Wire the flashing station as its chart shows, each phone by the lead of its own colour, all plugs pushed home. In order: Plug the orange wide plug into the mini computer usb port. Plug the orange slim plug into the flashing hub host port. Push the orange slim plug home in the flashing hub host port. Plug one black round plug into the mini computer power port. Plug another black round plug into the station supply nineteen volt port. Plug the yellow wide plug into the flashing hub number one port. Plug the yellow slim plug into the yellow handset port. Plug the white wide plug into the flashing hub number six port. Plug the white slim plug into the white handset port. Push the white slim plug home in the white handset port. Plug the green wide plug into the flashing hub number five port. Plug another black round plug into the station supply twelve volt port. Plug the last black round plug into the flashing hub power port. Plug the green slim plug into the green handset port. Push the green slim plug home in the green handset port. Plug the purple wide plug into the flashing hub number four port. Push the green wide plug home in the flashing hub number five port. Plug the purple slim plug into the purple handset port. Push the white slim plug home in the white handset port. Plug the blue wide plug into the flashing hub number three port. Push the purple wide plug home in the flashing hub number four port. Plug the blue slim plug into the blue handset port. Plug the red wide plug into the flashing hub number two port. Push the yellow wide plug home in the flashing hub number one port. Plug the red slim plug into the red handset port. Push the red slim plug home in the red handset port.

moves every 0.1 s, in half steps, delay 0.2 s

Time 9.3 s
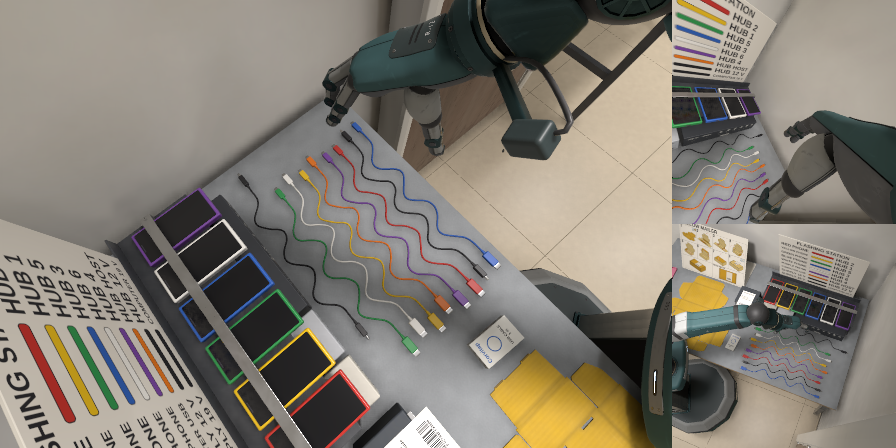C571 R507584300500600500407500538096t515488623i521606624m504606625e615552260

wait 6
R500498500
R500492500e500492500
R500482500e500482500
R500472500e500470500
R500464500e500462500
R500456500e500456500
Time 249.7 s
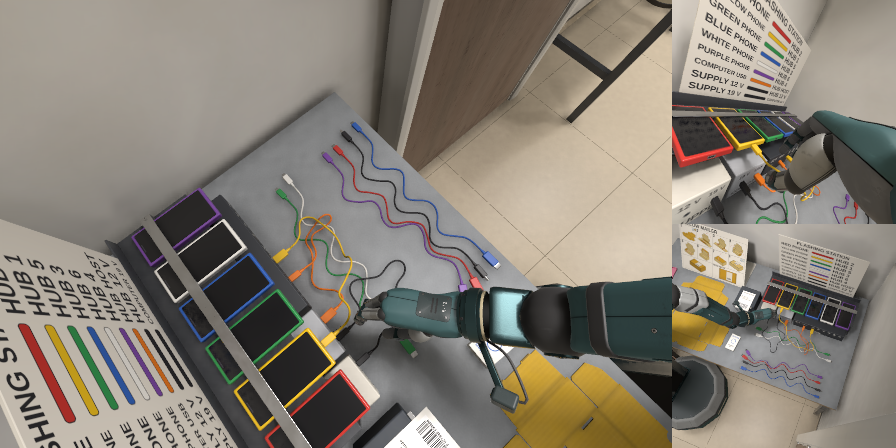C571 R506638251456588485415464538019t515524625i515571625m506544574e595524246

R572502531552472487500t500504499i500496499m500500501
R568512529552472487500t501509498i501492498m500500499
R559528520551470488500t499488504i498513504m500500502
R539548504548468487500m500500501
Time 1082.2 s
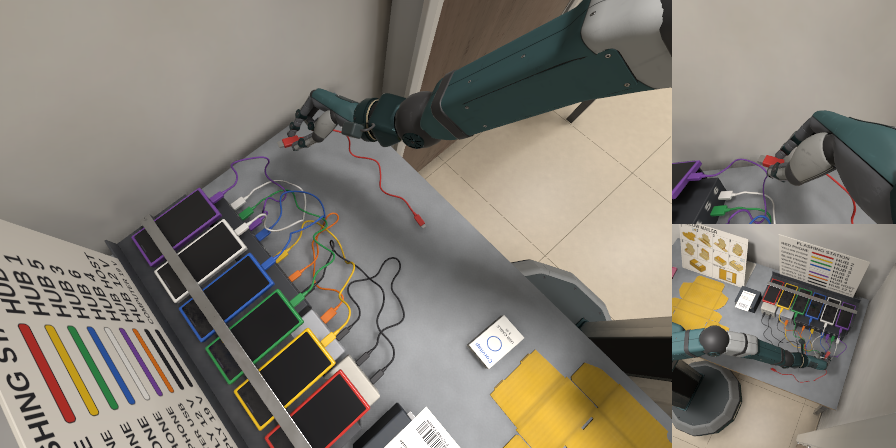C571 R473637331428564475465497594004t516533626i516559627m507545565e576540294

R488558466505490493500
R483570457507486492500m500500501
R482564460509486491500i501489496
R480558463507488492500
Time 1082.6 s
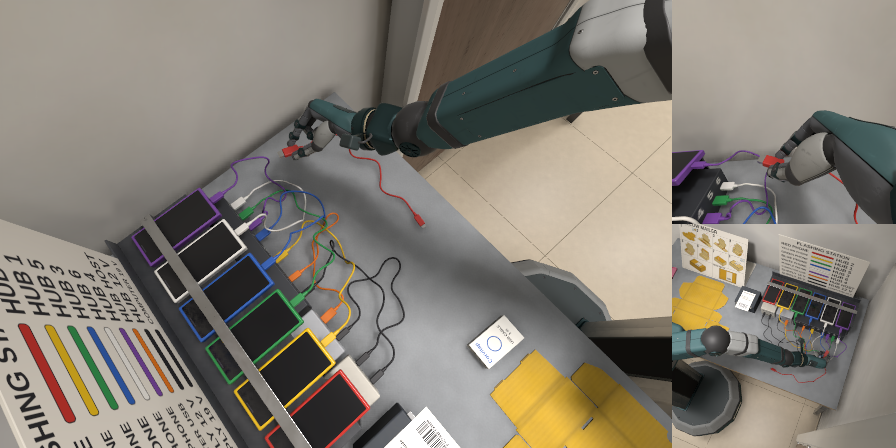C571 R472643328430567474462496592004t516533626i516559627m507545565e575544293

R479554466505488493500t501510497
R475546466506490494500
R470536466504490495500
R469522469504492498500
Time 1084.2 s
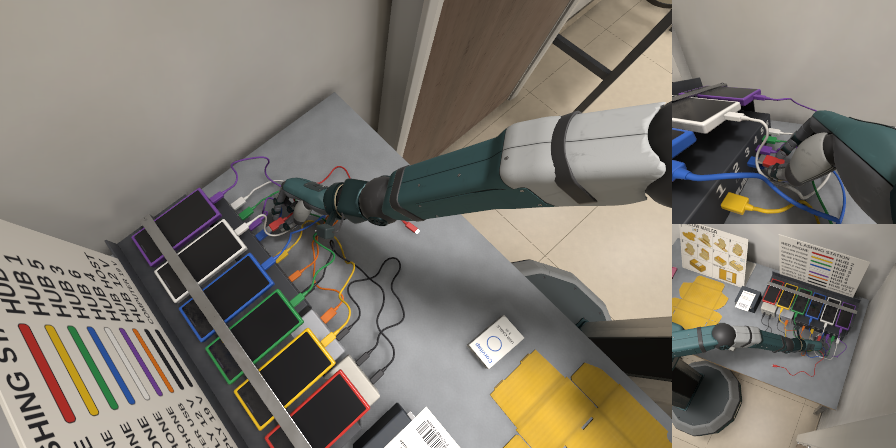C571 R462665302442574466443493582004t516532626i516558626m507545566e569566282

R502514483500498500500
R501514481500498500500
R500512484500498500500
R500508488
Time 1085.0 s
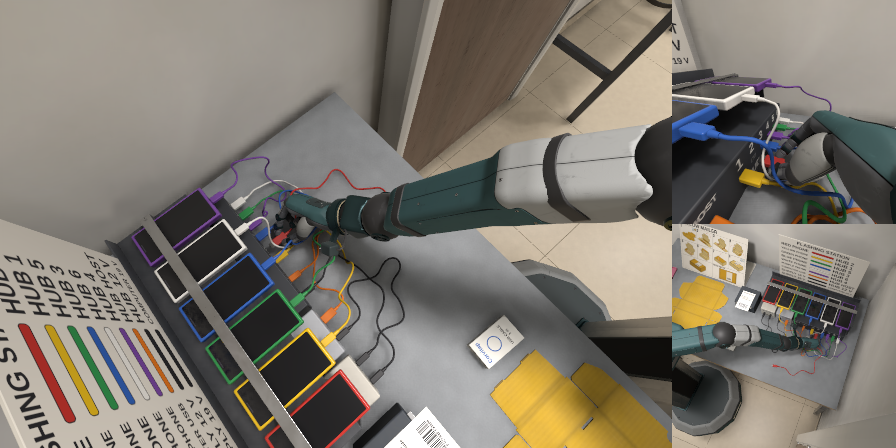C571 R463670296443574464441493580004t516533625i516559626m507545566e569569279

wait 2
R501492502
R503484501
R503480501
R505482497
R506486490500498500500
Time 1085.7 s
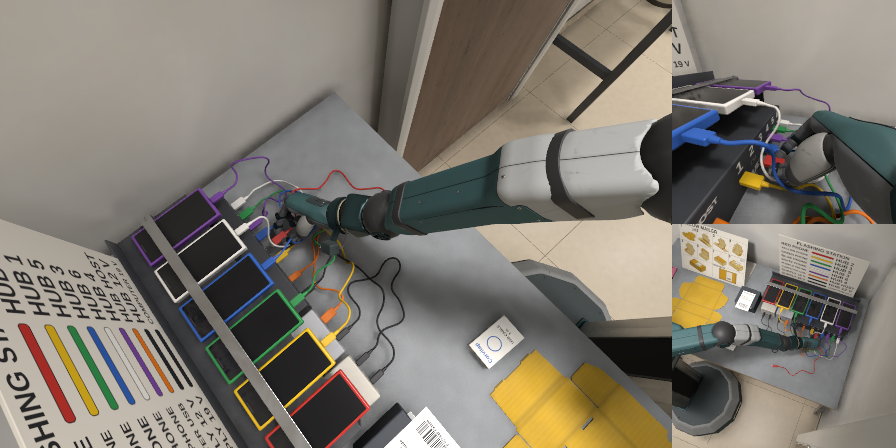C571 R463668296443574464441493580004t515533625i516559626m507545566e568568279

R509490484
R510494481500498500500
R511496483500498500500
R507496487
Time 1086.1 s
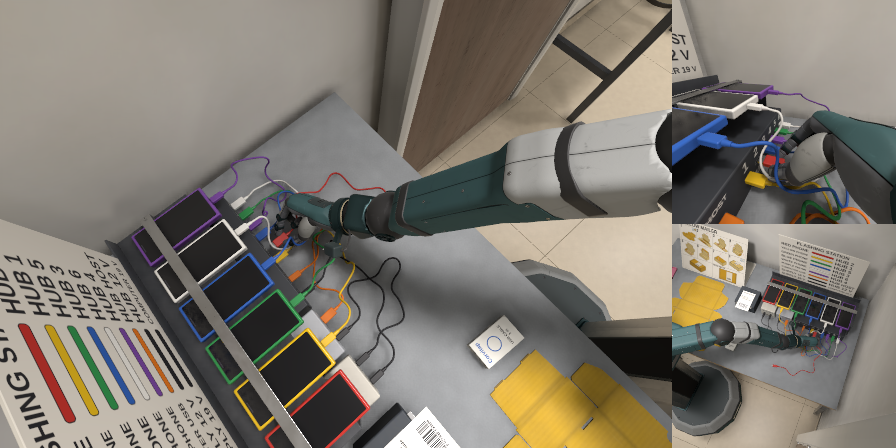C571 R464665294443574464440493580003t515533625i516559626m507545566e568563279

hold
hold
hold
hold
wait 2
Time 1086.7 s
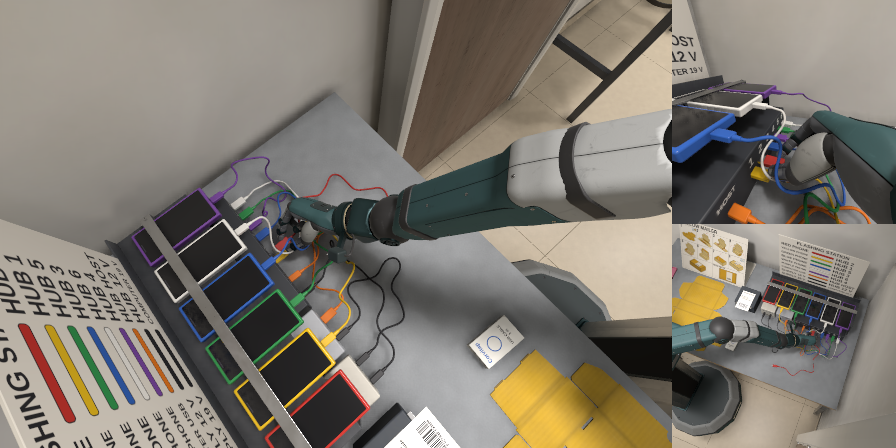C571 R465665292444574463439493579003t515533625i516559626m507545566e568561278

R498506501
R497512504
R496514509
R493508513500502500500
R491504516
R489504517500502500500
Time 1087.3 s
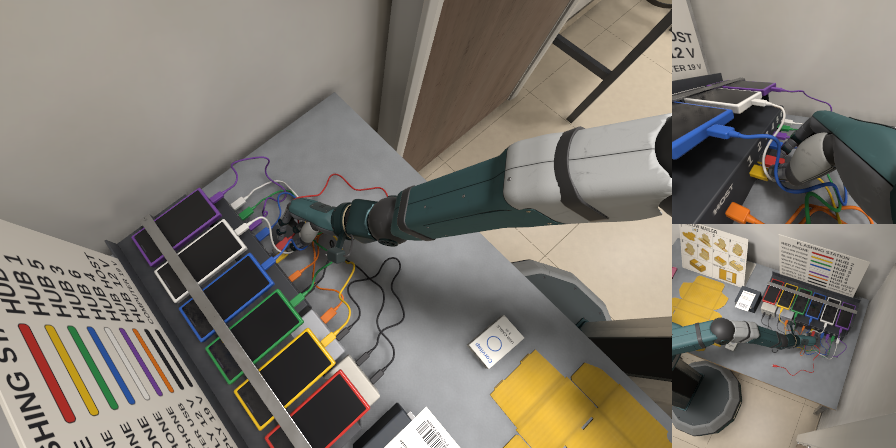C571 R465667292444574464439493579004t515533625i516559626m507545566e568563278

R492506514
R495510507
R496512505
R496510502
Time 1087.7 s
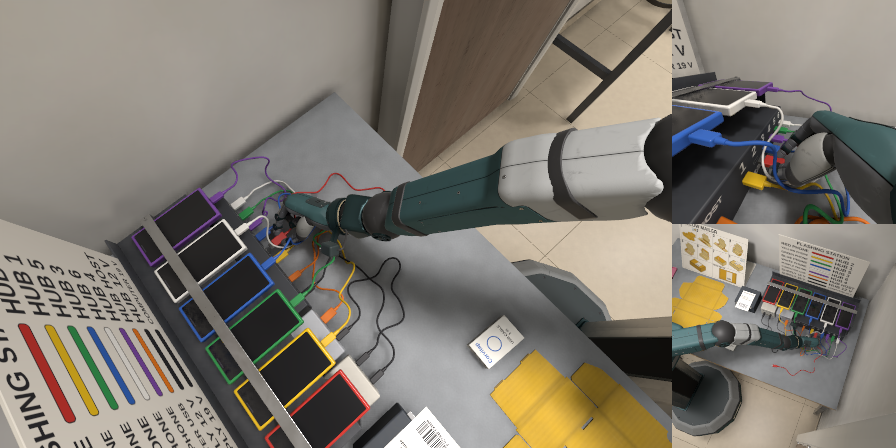C571 R463667295443574464440493580004t515533625i516559626m507545566e568567279

R498508501
hold
hold
hold
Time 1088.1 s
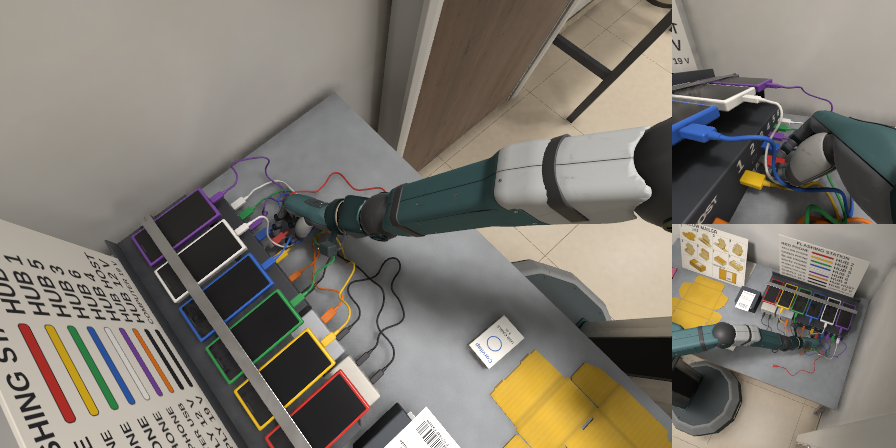C571 R462670296443574464440493580004t515533625i516559626m507545566e569570279

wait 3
R499498498496502497500
R495498496494502497500
R494498494493502495500
R495500496494502494500
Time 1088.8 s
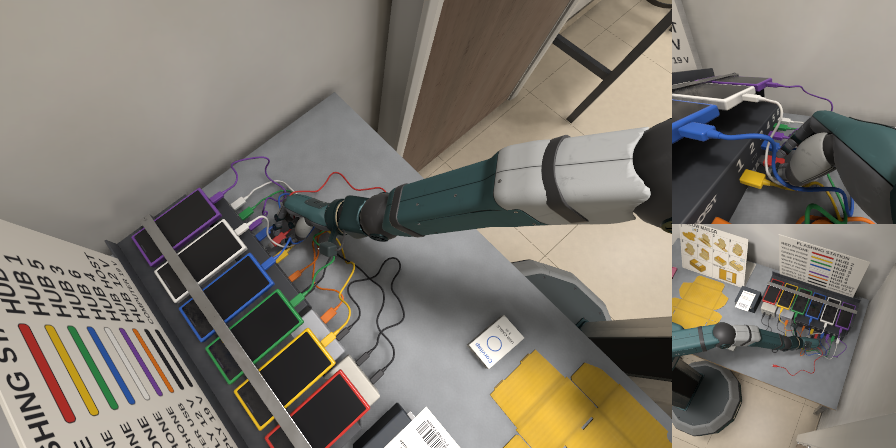C571 R462670296443574464440493580004t515533625i516559626m507545566e569570279

hold
hold
hold
hold
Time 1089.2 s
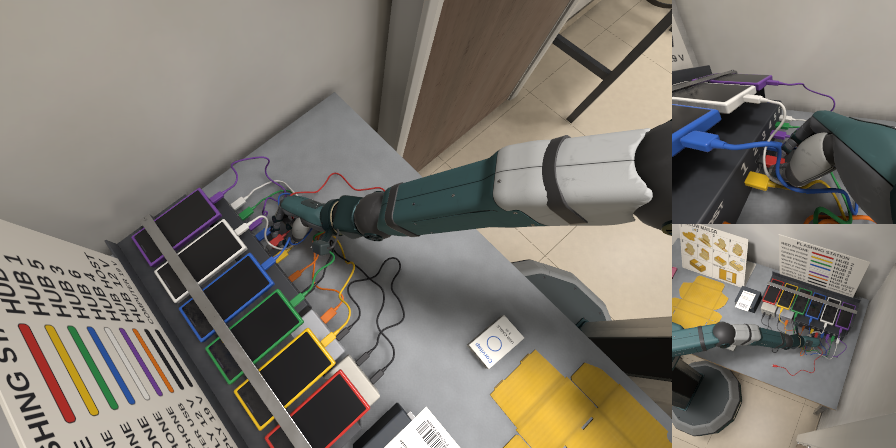C571 R461670295445575462442499581003t515533625i516559626m507545566e569570279

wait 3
R497500499t501511497i501489497
R496500497t501512497m500500499
R495500496
R495500496
R495500496
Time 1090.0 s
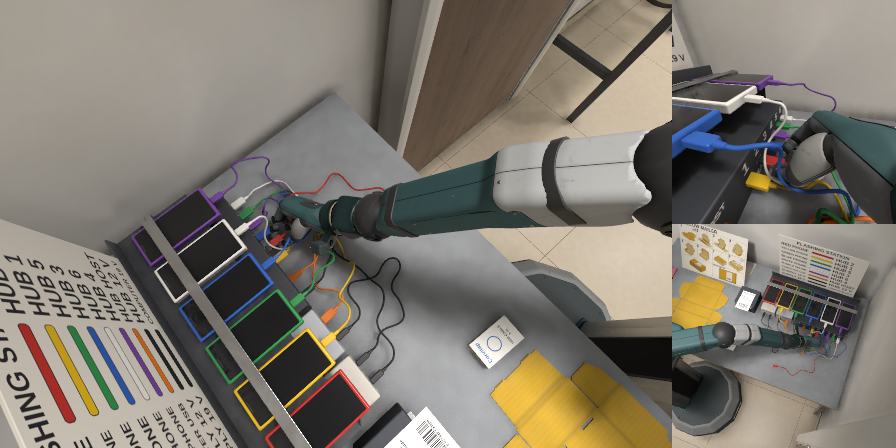C571 R460670294446575462442499581003t515534625i516560627m507545566e569571278

R495500496500500500500i502487496m500500499
Rt502513496i502485495m500500498
Rt502514496i502484495
Rt503516495i503483494
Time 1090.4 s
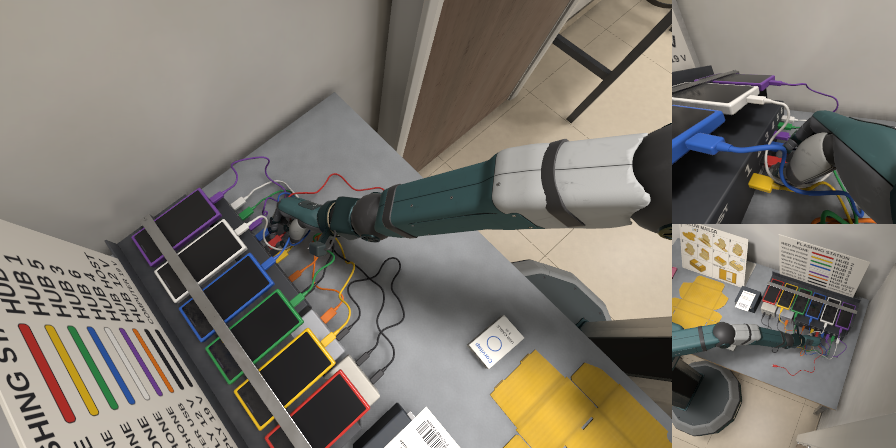C571 R460670294446575461442499581003t514534625i516560627m507545565e569571278

Rt503517495i503481494m500500499
Rt503519494i504480493
hold
hold
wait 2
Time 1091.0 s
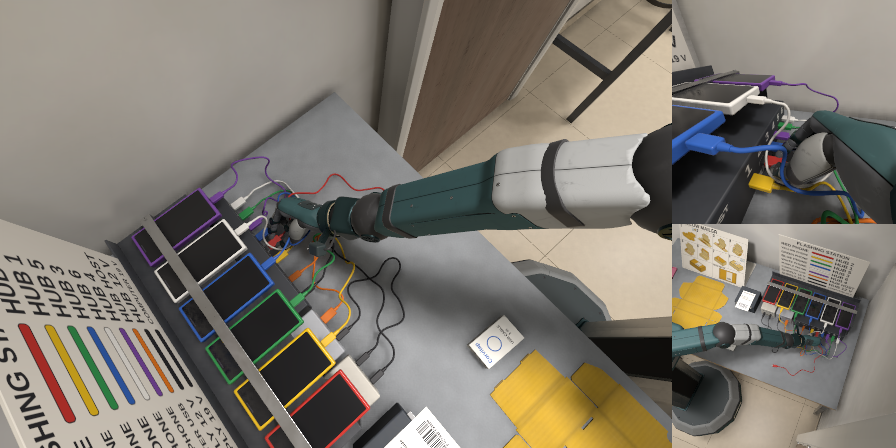C571 R460670294446574461442499581002t514535625i517560627m507545563e569572278

R499502494t503522492i501476490
R498502492t504523491i502475489
R497500490500498500500
R499500489i496481491
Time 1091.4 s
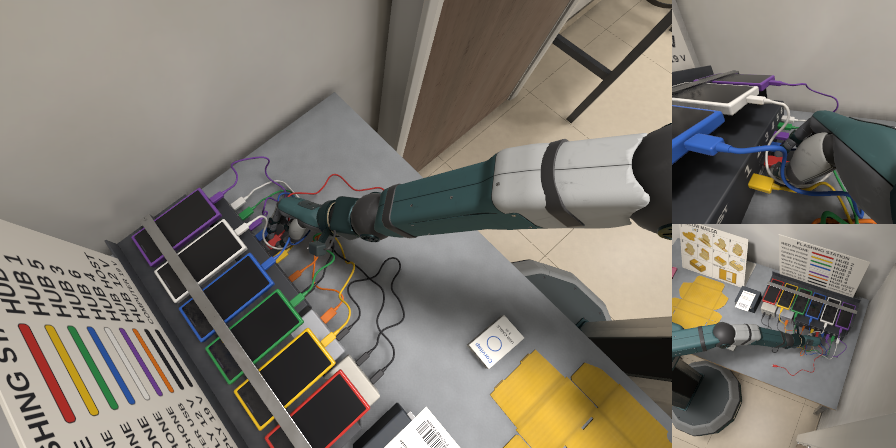C571 R460670294446574461442499581001t514536625i520560627m507545563e569572278

R499500494t505512496i501483494
R498500496t504509497i503484495
Rt504510497i502482494
Rt504512495i503480492
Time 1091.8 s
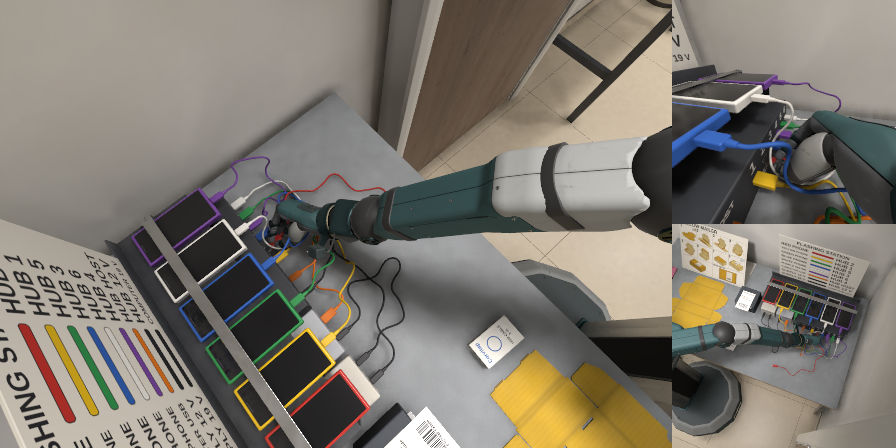C571 R459670292446575461441499581000t513542623i517558627m507545563e568572278

R497500495t505515495i503478491
Rt504517494i502476490
hold
Rt504515494i504478491
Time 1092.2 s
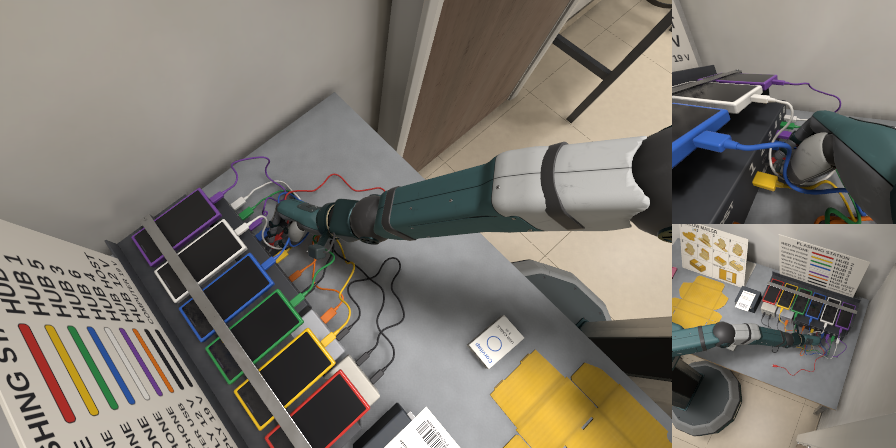C571 R459670292446575461441499581000t512542623i517558627m507545563e568572277

Rt504516493i503475489
hold
hold
hold
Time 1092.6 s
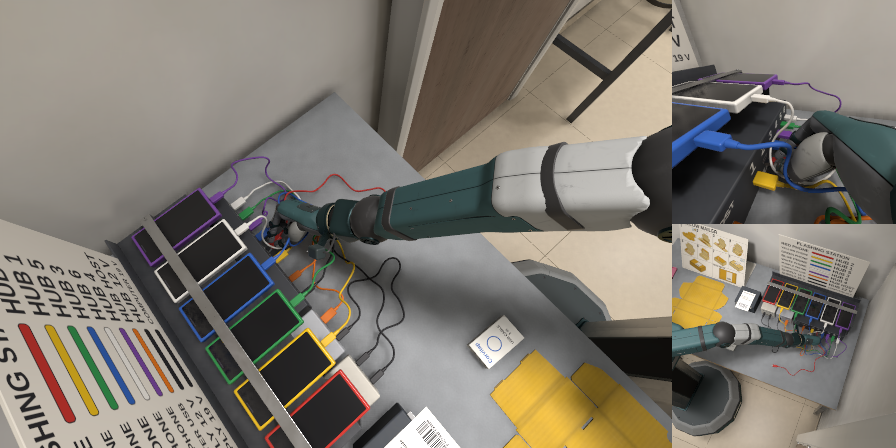C571 R459670292446575461441500581000t513543623i517558627m507545563e568572277

hold
R499496498
R501492502
R507490508500502500500
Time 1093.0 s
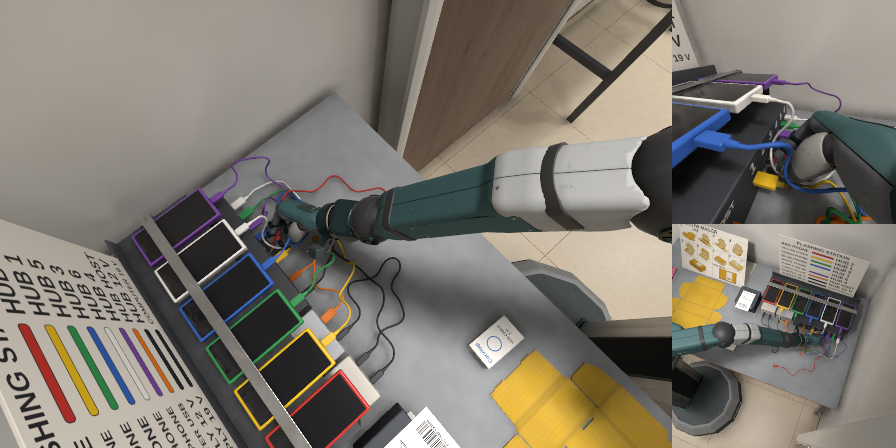C571 R459670292446575461441500581000t512544622i519558627m507545563e568572277

R514492513t505513495i501478491
R522496520500504500500t504507498i499484494
R523500521500504500500t504505499i499486495
R516500516
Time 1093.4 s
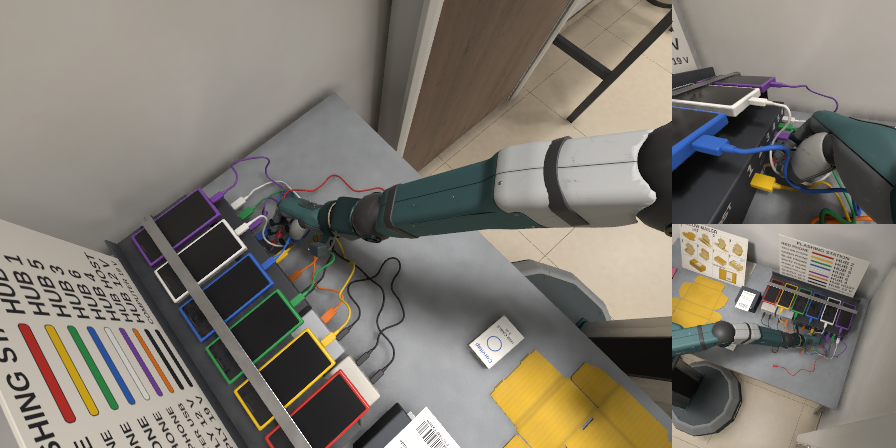C571 R460669293446575461441499581000t512544622i519558627m507545563e568569278

hold
hold
hold
Rt502507498i502488496
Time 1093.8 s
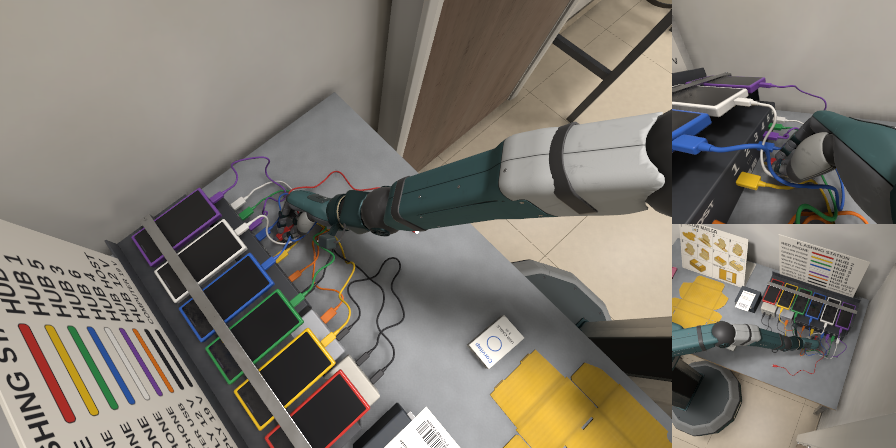C571 R464668297445575463443499582000t514540624i516558627m507545563e568566280

Rt501501499i501494498m500498503
R501500497t501494500i500502499m500500506
Rt500492500i499505499m500499507
Rt500493500
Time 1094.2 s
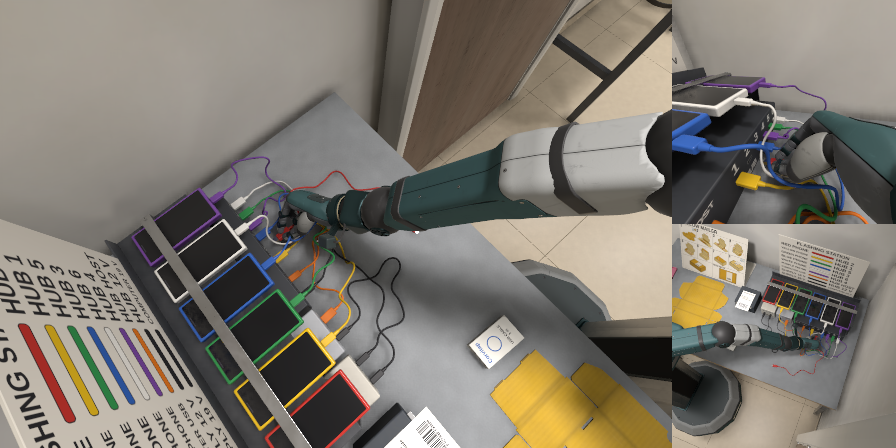C571 R464668297445575463443499582000t515539624i516557627m507544563e569566280

Rt500495500
Rt501498500m500500502
Rm500500502
hold
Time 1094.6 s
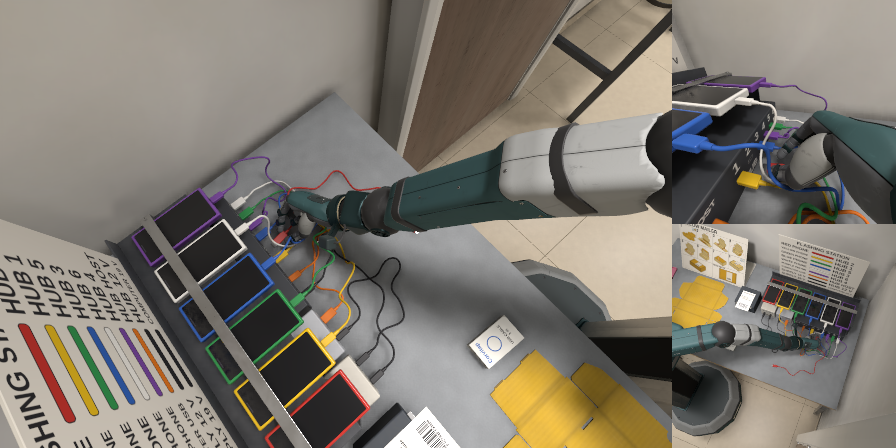C571 R464668296445575462443499582005t515532624i515561625m507543570e568566280

Rm499500502
Rm499500502
hold
Rm500500501
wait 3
R500492509
R501486515500502500500
R502484520500504500500
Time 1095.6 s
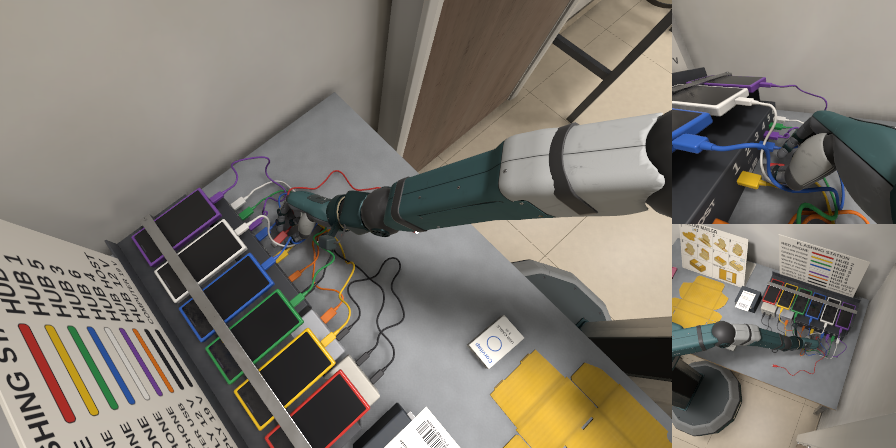C571 R464668296445575462443499582006t515531624i515562626m506543574e568566280

R503484521
R500484530500504500500
R501484538500506500500
R501482543500506500500
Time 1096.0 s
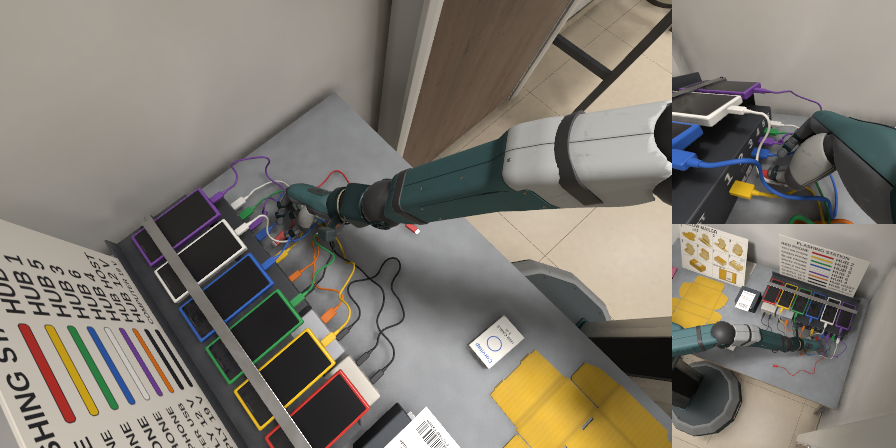C571 R464666299444575463444499583006t516531624i515562626m506543574e569564281

R503482542500506500500
R508478544501504497500
R515474544503504494500
R522466545505502493500
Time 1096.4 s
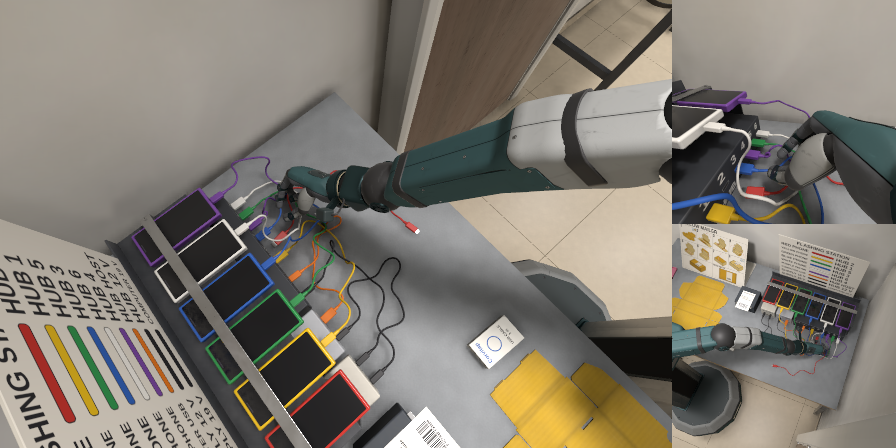C571 R464662308443575466448499585006t516531624i515562626m506543574e570562285

R530462543506500490500
R533464539510496485500
R534466536513490482500
R531476524519482476500
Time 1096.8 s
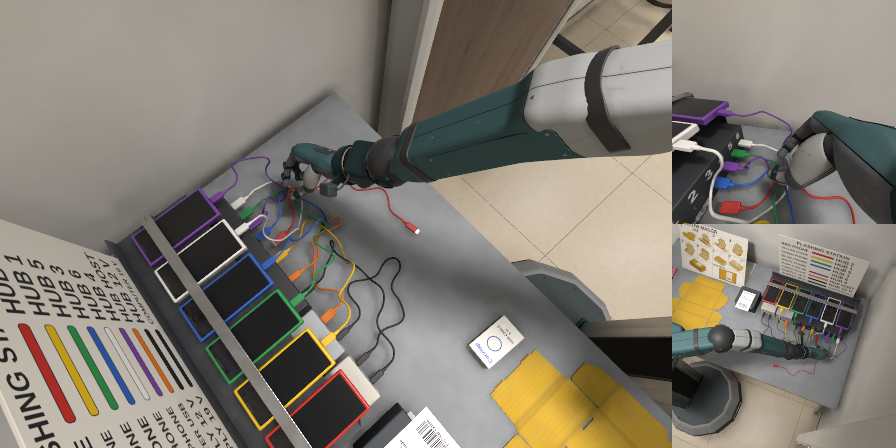C571 R469656317446578469449499586006t516531624i515562626m506543574e571554289

R527486508523472471500
R525496500525466470500
R522496499526464472500
R522498499524464473500
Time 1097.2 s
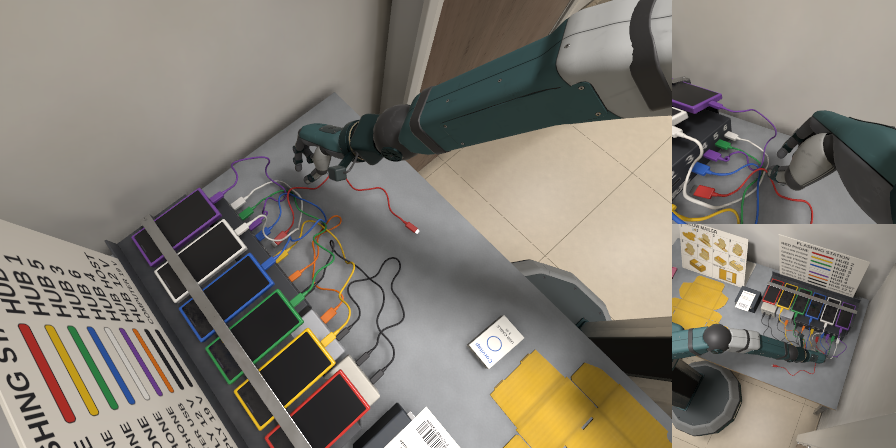C571 R475652322460588473442498581006t516531624i515562626m506543574e573545291

R520496498522464474500
R512498498513476482500
hold
hold
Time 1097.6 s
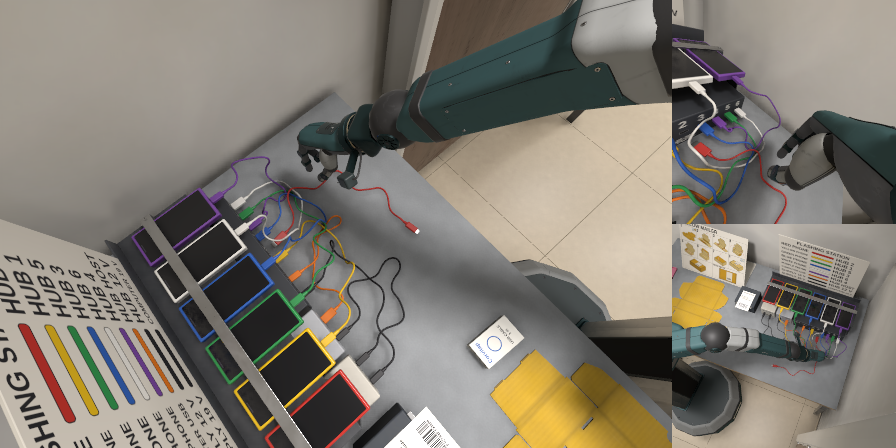C571 R481651322486598484421499561006t516531624i515562626m506543574e574542291

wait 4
Rt500499500i500502500
Rt499490502i499512502
Rt499475503i499528502
Rt500464500i499535499
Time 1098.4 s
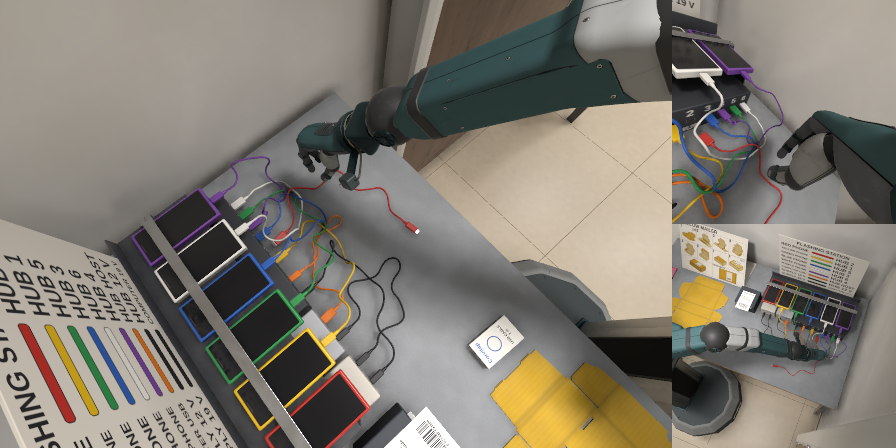C571 R482651322490598486418500558006t516531624i515563626m506543574e574542291

Rt501465497i501532496
hold
Rt500489497
hold
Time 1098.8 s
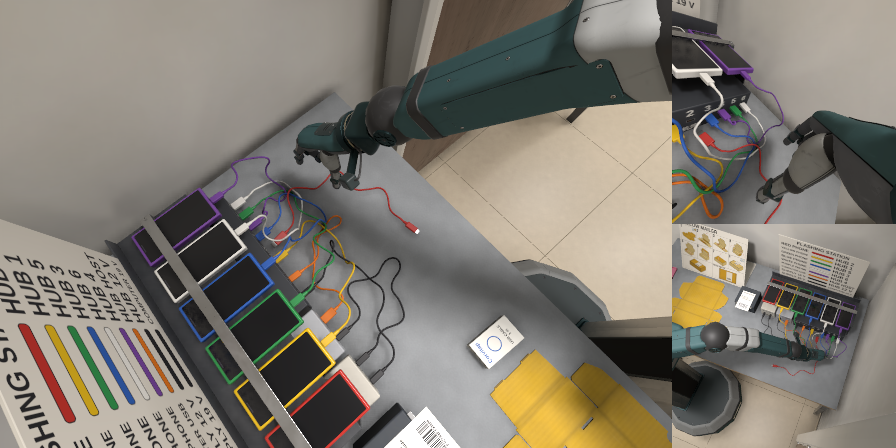C571 R482651322490598486418500558048t515504627i514592627m506543574e574542291

hold
R503514505495510507500t500515501i500489501
R504526511490520515500t500517499
R505534513486524517500t500515497i500487501
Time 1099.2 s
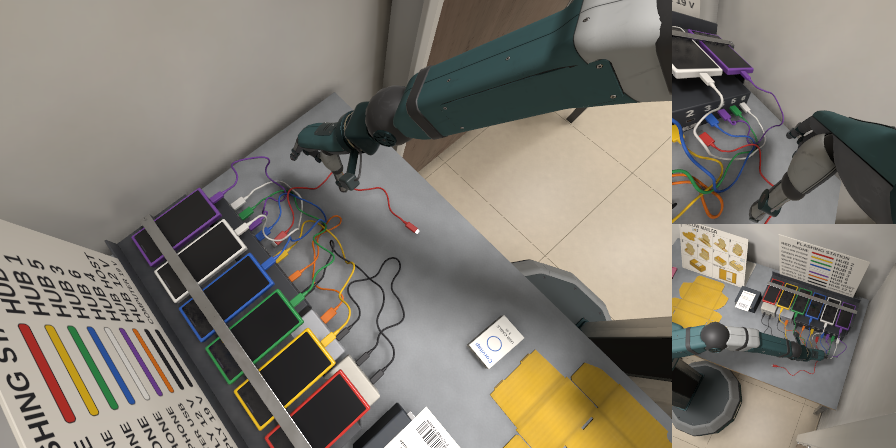C571 R482651322490598486418500558071t515488623i515606624m506543574e574542291

R503534514486524517500t500510491i500487490
R503536514487524518500t501512484i500486485
R503534514487524518500t501511486i501488483
R503534514486524519500t501512490i501490490
